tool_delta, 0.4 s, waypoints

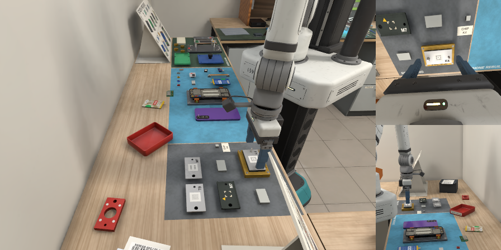R 181 425 455, 0 100 1, -5 -1 100, 90. Base. Camera 1261, 0 60 80, 100 0 0

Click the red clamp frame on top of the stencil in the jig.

R564476470500500503500 B500500500
